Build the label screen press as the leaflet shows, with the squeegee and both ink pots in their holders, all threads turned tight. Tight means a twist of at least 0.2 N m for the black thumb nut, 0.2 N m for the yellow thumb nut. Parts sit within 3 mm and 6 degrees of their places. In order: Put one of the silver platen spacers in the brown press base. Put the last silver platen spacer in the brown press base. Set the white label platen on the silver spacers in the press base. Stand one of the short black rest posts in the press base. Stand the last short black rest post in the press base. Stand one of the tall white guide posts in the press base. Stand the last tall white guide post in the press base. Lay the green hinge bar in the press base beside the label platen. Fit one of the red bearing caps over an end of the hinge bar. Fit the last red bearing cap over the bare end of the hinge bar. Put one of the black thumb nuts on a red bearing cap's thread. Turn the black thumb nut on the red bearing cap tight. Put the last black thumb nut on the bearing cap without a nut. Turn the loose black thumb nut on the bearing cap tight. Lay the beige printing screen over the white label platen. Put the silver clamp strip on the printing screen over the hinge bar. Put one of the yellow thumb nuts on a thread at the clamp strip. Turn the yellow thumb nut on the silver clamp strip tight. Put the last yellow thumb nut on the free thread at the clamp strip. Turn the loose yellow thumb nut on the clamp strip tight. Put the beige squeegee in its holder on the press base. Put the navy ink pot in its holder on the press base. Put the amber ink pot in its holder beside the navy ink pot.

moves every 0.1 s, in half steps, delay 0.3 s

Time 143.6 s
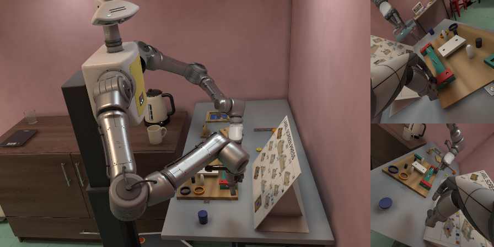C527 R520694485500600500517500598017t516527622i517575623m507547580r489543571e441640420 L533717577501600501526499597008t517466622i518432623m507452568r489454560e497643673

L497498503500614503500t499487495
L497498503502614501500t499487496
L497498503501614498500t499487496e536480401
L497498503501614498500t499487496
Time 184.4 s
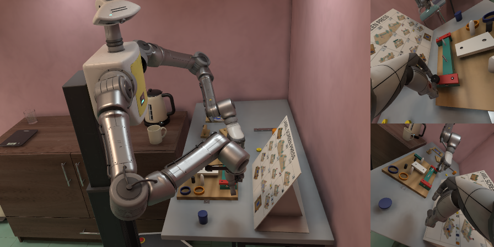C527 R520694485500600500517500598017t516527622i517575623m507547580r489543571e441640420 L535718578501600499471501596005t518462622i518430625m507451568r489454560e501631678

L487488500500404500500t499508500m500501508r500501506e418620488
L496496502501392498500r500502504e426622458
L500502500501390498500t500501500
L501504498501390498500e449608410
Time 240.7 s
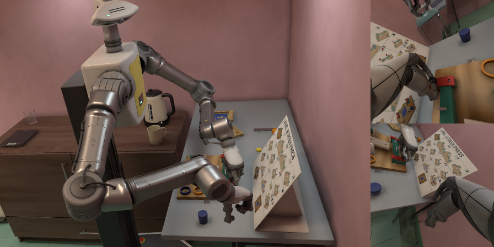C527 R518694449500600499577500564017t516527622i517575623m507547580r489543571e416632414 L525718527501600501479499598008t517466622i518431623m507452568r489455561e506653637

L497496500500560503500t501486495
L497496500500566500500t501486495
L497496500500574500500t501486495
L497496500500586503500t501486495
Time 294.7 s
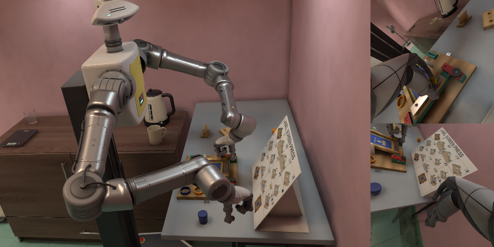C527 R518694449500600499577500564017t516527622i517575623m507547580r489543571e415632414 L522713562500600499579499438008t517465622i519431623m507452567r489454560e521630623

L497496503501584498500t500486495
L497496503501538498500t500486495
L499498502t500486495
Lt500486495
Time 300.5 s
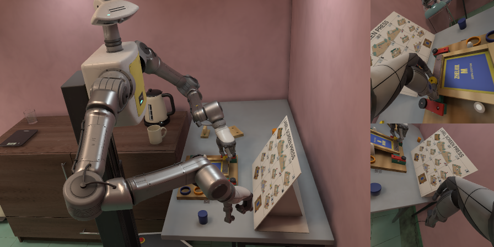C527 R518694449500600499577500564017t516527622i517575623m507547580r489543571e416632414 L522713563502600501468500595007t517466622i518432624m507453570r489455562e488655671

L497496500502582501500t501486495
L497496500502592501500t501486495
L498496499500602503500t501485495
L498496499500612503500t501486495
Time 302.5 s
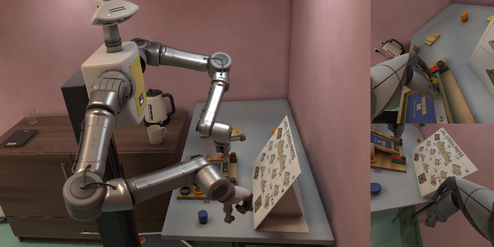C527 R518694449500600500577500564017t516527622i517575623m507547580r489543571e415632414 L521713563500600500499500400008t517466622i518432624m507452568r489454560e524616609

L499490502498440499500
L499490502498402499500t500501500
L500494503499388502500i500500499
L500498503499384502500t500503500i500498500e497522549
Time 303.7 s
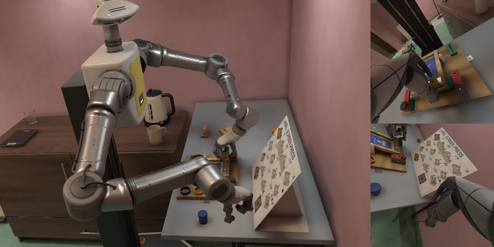C527 R518694449500600500577500564017t516527622i517575623m507547580r489543571e415632414 L522711562501600501599499517016t516472622i517426624m507453574r489455566e521625637

L495498503497410497500r500500501
L496498502496420499500m500500501
L497498503496426499500
L497498503497424497500e420596549
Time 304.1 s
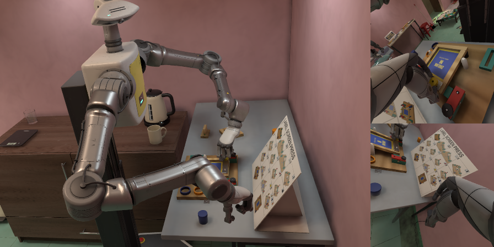C527 R518694449500600500577500564017t516527622i517575623m507547580r489543571e415632414 L522711563501600502555498584016t516472622i517426624m507453579r489456571e515625658

L496500505497412497500
L496500505498398496500
L493498502499388494500
L493498499499384494500
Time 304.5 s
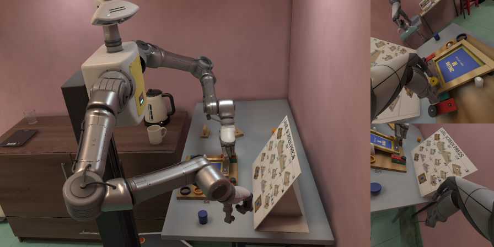C527 R518694449500600500577500564017t516527622i517575623m507547580r489543571e415632414 L522711563499600501499499600016t516472622i517426624m507453580r489456571e503637670

L494500498499384494500
L494504498501384496500e413604381
L496506499501382496500
L498504499503394497500e448556366
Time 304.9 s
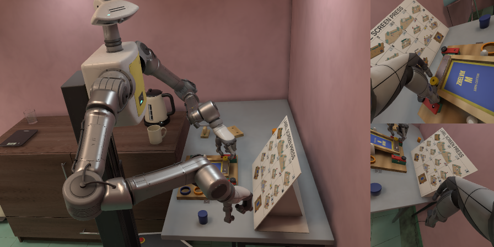C527 R518694449500600500577500564017t516527622i517575623m507547580r489543571e415632414 L522711564499600500426499568016t516472622i517426624m507453580r489456571e478668665

L497502497503436497500
hold
hold
hold
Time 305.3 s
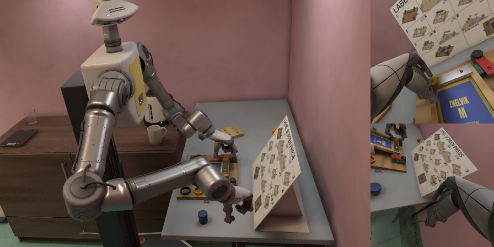C527 R518694449500600500577500564017t516527622i517575623m507547580r489543571e416632414 L522712563500600499401499489016t516472622i517426624m507453580r489456571e462686639

Lt500498500i500502500
Lt501495500i501505500
L497498500500500500500t502492500i501505500
Lt501495500i501505500
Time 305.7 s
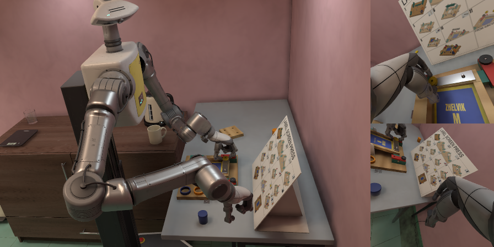C527 R518694449500600499577500564017t516527622i517575623m507547580r489543571e416632414 L521713563501600500402501480016t516472622i517426624m507453580r489456571e460687636

Lt500501500i500502499
Lt500495498i501507497m500500498r500500499
Lt501489496i502512494m500500496r500500497
Lt501486495i502515493
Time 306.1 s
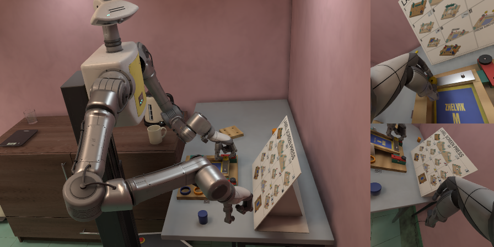C527 R518694449500600500577500564017t516527622i517575623m507547580r489543571e416632414 L521713563501600500402501480010t517468622i518429624m507453580r489456571e461687636

L496496502500504500500t501487496i502514494m500500496r500500497
L496496502500524500500t501487496m500500497r500500497
L497496503500550500500t501487496m500500497r500500497
L497496503500580500500t501488496m500500497r500500497e545458598
L499496504500602500500t501488496i503515494m500500497r500499497
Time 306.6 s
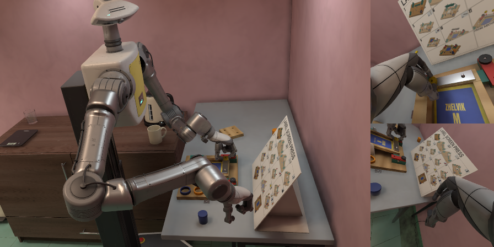C527 R518694449500600500577500564017t516527622i517575623m507547580r489543571e416632414 L521713563501600500402501481007t517466621i518431623m507453576r489456568e461686636

L499496504499612502500t501488496m500500497r500499497e578410619
L501496506499612502500t501488496m500500497r500499497
L502496504499614502500t500488496m500499498
L502494504499612502500t500488496m500499498r500499498
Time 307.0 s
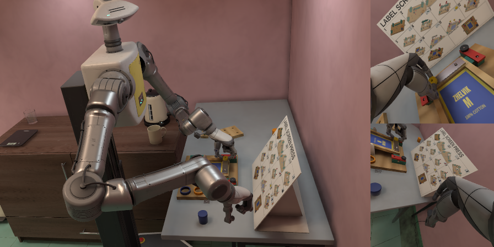C527 R518694449500600500577500564017t516527622i517575623m507547580r489543571e416632414 L522713563501600501407500536007t517465621i518431623m507453572r489456564e469678655

L500496503497606503500t501488496m500499499
L499496502499598504500t501488496m500499499r500498499
L499494502499584504500t501487496i502514494
L497494500500574503500t501487496
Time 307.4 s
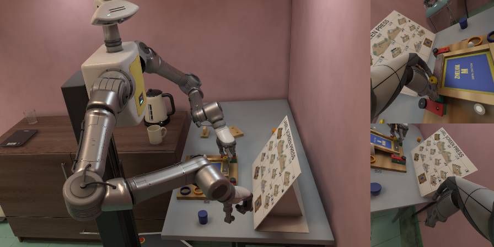C527 R518694449500600499577500564017t516527622i517575623m507547580r489543571e415632414 L522713563502600501466499594008t517466621i519431623m507452569r489455561e491653671

L496494499502572501500t501488496
L496496499502574501500t501487496
L496496499500588503500t501487496
L496496499500602503500t501487496
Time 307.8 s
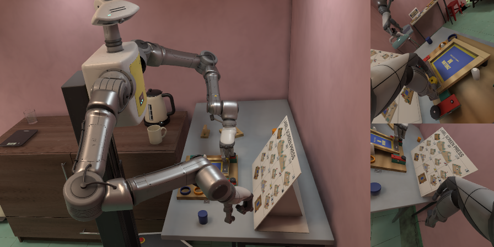C527 R519694449500600500577500564017t516527622i517575623m507547580r489543571e415632414 L522713563501600500530499595008t517466622i518431623m507451568r489453560e513625663

L497496500502610501500t501487495
L497496500503612500500t501487495e525502386
L497496500504612501500t501487495
L497496500503614500500t501487496
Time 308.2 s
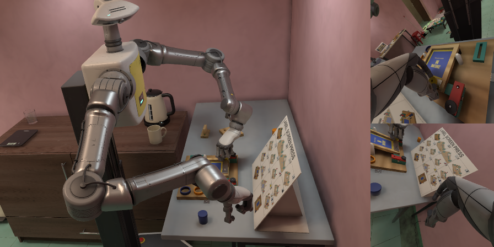C527 R518694449500600499577500564017t516527622i517575623m507547580r489543571e415632414 L522713563501600499582499558008t517466622i518431623m507451568r489453560e520621648

L497496500504614498500t501487496e509488397
L497496500504616498500t501487496
L497496500504614498500t501487495e501482422
L494498501503614497500t501487495
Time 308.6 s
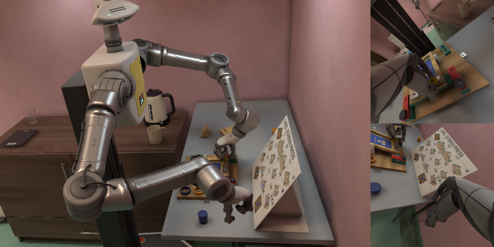C527 R518694449500600500577500564017t516527622i517575623m507547580r489543571e415632414 L522713563500600498597499477008t517466622i518431623m507451568r489453560e523622627

L496498502503614497500t501487495
L497496500501604498500t501487496e502474463
L497496500501562498500t501487496
Lt501487496
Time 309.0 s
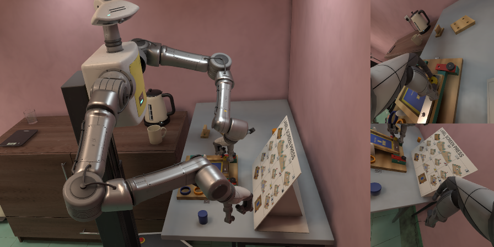C527 R518694449500600500577500564017t516527622i517575623m507547580r489543571e415632414 L522713563500600499546499411008t517466622i518431623m507451568r489453560e524617612

Lt501487496
Lt501487495
Lt501487495
Lt501487495
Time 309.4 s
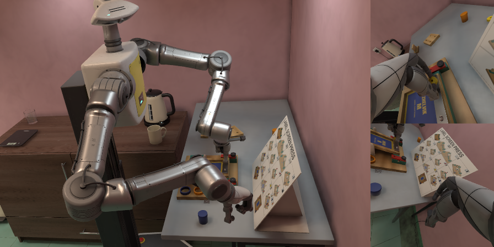C527 R518694449500600500577500564017t516527622i517575623m507547580r489543571e415632414 L521713562500600500499500400008t517466622i518431623m507451568r489453560e524614607

Lt501487496
Lt501487496
Lt501487496
Lt501487495
Lt501487495
Lt501488496
L497494500500498500500t500494499i501507498
L497492500500492500500t500500501i500501500
L499492502498462499500t500501500i500500499
L499490502498422499500i500500499
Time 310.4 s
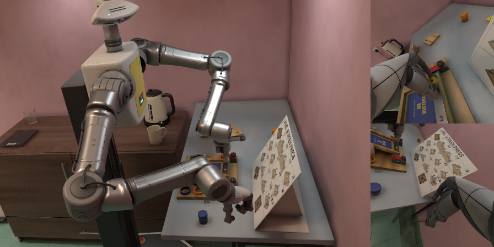C527 R518694449500600500577500564017t516527622i517575623m507547580r489543571e415632414 L521713562500600500500500400008t517466622i518431623m507451568r489453560e524614607

L499490502500400500500t500501499i500500499
L499496502499394502500t500502500i500499500e498522537
L499500504499392502500t499505500i499497500m500501503r500501503
L499498504499392502500m500502507r500501505e498516560
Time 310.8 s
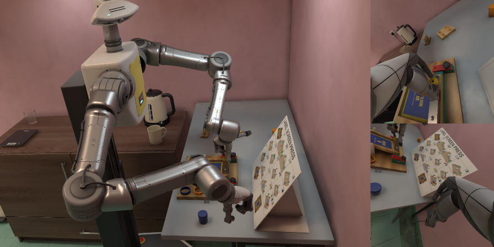C527 R518694449500600500577500564017t516527622i517575623m507547580r489543571e415632414 L521711562501600500539499408010t517467622i518429624m507451568r489453560e524616610

L499498504497392500500m500502508r500501506
L499498504497392500500i500499500m500500507r500501506e492510586
L498500506497392500500m500499505r500501505
L497498503497390500500r500502504e482504599
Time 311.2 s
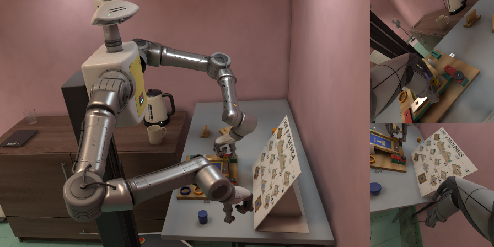C527 R518694449500600500577500564017t516527622i517575623m507547580r489543571e415632414 L522711562501600500594499465015t516472622i517427624m507453573r489454564e524620621

L497498503497392500500m500500502
L495498503497394500500r500501502
L495500503497404497500e477490579
L495500503497418497500
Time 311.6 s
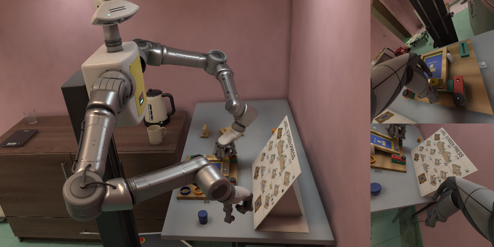C527 R518694449500600500577500564017t516527622i517575623m507547580r489543571e415632414 L522711562501600501589499545016t516472622i517426624m507453579r489456570e522621641

L496498502496428499500
L496498502494436501500
L496500505496436499500
L498500506498430499500
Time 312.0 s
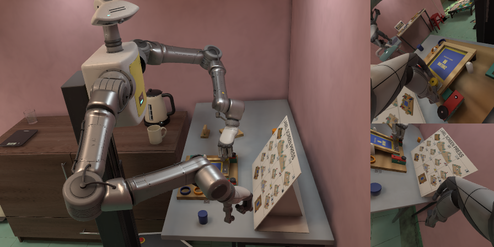C527 R518694449500600500577500564017t516527622i517575623m507547580r489543571e415632414 L522711563501600502541498591016t516472622i517426624m507453580r489456572e517619658

L496498505498418499500e399636539
L495498503498404496500
L495500503498394496500
L494500501498392496500e397634453
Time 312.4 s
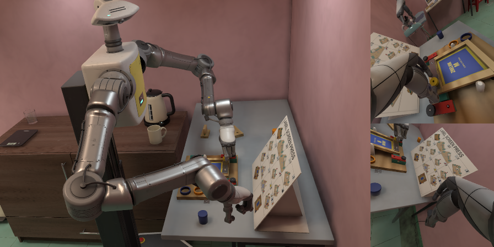C527 R518694449500600500577500564017t516527622i517575623m507547580r489543571e415632414 L522711563499600501490499600016t516472622i517426624m507453580r489456572e506632669

L493500499500390497500
L493502499501390496500
L496504499501390496500e432588381
L497506497503390497500
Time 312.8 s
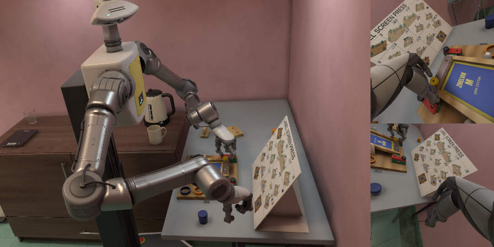C527 R518694449500600500577500564017t516527622i517575623m507547580r489543571e415632414 L522711564499600499423499563016t516472622i517426624m507453580r489456572e483663667

L497504497503420497500
L494500498503464497500
hold
hold
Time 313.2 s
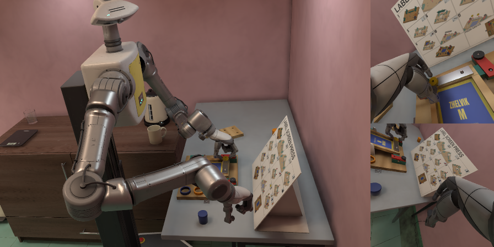C527 R518694449500600500577500564017t516527622i517575623m507547580r489543571e416632414 L521712563500600499401499489016t516472622i517426624m507453580r489456572e466683644

hold
L497500500500500500500
hold
L498502499
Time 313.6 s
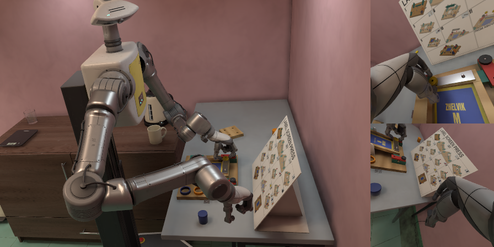C527 R518694449500600499577500564017t516527622i517575623m507547580r489543571e416632414 L521712563501600500402501480016t516472622i517426624m507453580r489456572e464685638

hold
hold
hold
Lt500497500i500504500
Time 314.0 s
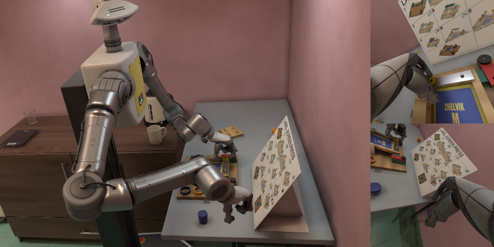C527 R518694449500600500577500564017t516527622i517575623m507547580r489543571e416632414 L521713563501600500402501480016t516472622i517426624m507453580r489456572e464685637

Lt501493500i501507500
Lt501495500i501505500
Lt501495500i500500499
L496498502t500498499i500504498
Lt500492497i501510496m500500498r500500497
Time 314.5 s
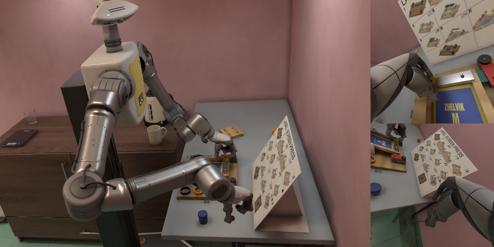C527 R518694449500600500577500564017t516527622i517575623m507547580r489543571e416632414 L521713563501600500402501480011t517468622i518429624m507453580r489456572e464685637

Lt501488496i503516494m500500496
Lt501487496i503516494r500500497
L496498502500514500500t501487496m500500497r500500497e513492518
L496498502500536500500t501487496m500500497r500500497
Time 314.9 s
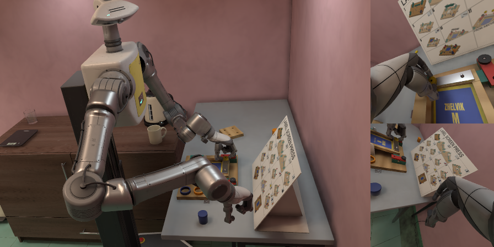C527 R518694449500600500577500564017t516527622i517575623m507547580r489543571e416632414 L521713563501600500402501480009t517466622i518430624m507453579r489456570e464685637

L498496506500566500500t500488496m500500497r500500497
L499496507500594503500t500490497i502513495m500500497r500500497e553438609
L501496506500610503500t500489497i502515494m500500497r500499497
L501496506499614502500t501488496m500500497r500499497e583394608
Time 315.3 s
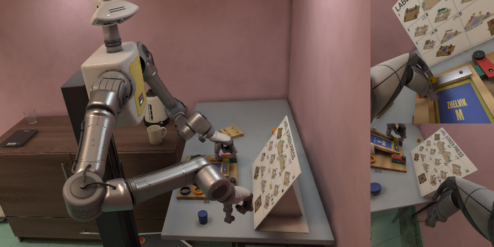C527 R518694449500600500577500564017t516527622i517575623m507547580r489543571e416632414 L521713563501600500400501499007t517465621i518430624m507453574r489456566e466683642

L503496505497614500500t501488496m500500497
L503496505497616503500t501488496m500499498r500499498
L502496504497612503500t501487496m500499498
L503496503497602503500t501488496m500499499r500499499
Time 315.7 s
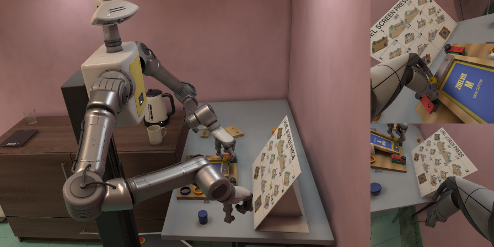C527 R518694449500600500577500564017t516527622i517575623m507547580r489543571e416632414 L522713563501600502431499572008t517466622i518430624m507453570r489455562e480667665

L502496501497588503500t501487496r499499499
L500496500500574503500t501487496
L498496499502568501500t501487496
L496496499502566501500t501487496
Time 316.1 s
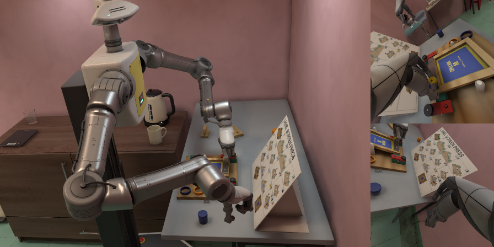C527 R518694449500600499577500564017t516527622i517575623m507547580r489543571e415632414 L522713563501600500504499600008t517466622i518431624m507452568r489454561e504636669

L496496499500576503500t501487496
L496496499500592503500t501487496
L497496500500604503500t501487496
L498496499502612501500t501487496e519518397
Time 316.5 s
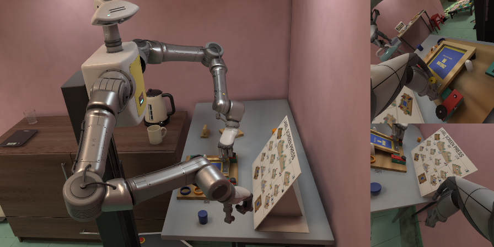C527 R518694449500600500577500564017t516527622i517575623m507547580r489543571e415632414 L522713563501600500553499585008t517466622i518431624m507452568r488454560e519615656

L497496497502616501500t501487496
L497498497503616500500t501487496e513498385
L496498499503616500500t501487495
L496496499503616500500t501487495e504488403
